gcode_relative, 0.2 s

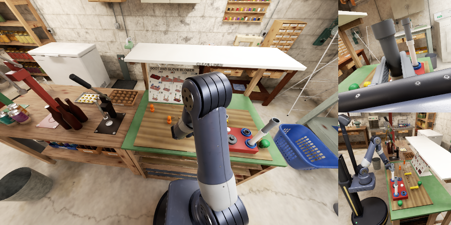R 404 -63 226, 25 -96 8, -97 -25 0, 25. Base. Camera 21 163 702, 68 8 -73, 11 -99 0

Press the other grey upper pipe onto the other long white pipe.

G91 G1 X-0.4 Y0.1 Z-2.6 A0.0 B0.0 C0.0 S1.4
